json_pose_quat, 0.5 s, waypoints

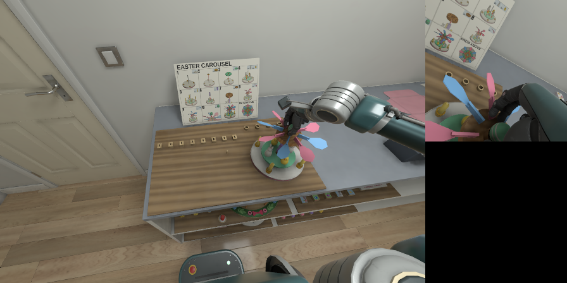R 468 -347 203, 0 -1 -100, 95 -30 0, 33, tips 15 25 123, 24 73 125, 6 73 125, -10 42 63, -21 40 57. Base. Camera 127 -17 618, 61 -9 -79, -15 -99 0
{"arm": {"position": [0.468, -0.347, 0.203], "rotation": [0.002, 0.807, 0.591, -0.002], "gripper": 0.033, "thumb": [0.015, 0.025, 0.123], "index": [0.024, 0.073, 0.125], "middle": [0.006, 0.073, 0.125], "ring": [-0.010, 0.042, 0.063], "little": [-0.021, 0.040, 0.057]}, "base": [0.000, 0.000, 0.000]}

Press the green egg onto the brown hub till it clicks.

{"arm": {"position": [0.457, -0.355, 0.263], "rotation": [-0.009, 0.764, 0.645, 0.006], "gripper": 0.039, "thumb": [0.014, 0.020, 0.124], "ring": [-0.010, 0.040, 0.065], "little": [-0.021, 0.040, 0.059]}, "base": [0.000, -0.001, 0.000]}
